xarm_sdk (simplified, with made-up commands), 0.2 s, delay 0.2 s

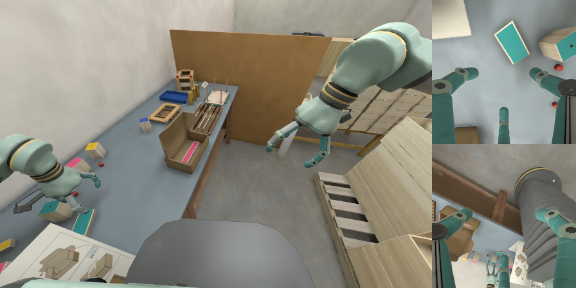R 400 -187 337, 1 26 -97, -97 22 5, 112, tips 0 -64 147, 55 32 147, -56 33 147. L 308 488 138, -1 6 -100, -22 97 6, 92, tips 0 54 147, 47 -27 146, -47 -27 147. Base. Head 3 45. Camera 106 5 634, 71 4 -71, 5 -100 0
right.set_servo_cartesian([399.6, -186.7, 336.9, 177.2, 14.7, -103.3])
right.set_gripper_position(673)
right.move_thumb(0.0, -64.1, 146.8)
right.move_index(55.1, 32.2, 146.8)
right.move_middle(-56.0, 32.7, 146.9)
left.set_servo_cartesian([308.3, 488.3, 137.9, 176.6, 0.5, -167.5])
left.set_gripper_position(550)
left.move_thumb(0.0, 53.9, 146.5)
left.move_index(46.8, -26.7, 146.3)
left.move_middle(-46.8, -27.1, 146.7)
base.move(0.0, 0.0, 0.0)
head.move(2.9, 44.7)

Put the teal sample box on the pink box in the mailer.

right.set_servo_cartesian([399.8, -186.7, 336.7, 177.3, 14.8, -103.3])
right.move_thumb(0.0, -63.7, 146.7)
right.move_index(54.8, 32.9, 147.6)
right.move_middle(-56.2, 33.0, 147.0)
left.set_servo_cartesian([268.8, 526.8, 75.4, 176.6, -0.1, -164.3])
left.set_gripper_position(553)
left.move_thumb(0.0, 54.2, 146.5)
left.move_index(47.1, -26.8, 146.3)
left.move_middle(-47.2, -27.2, 146.7)
base.move(0.1, -0.1, 0.0)
head.move(2.8, 44.8)
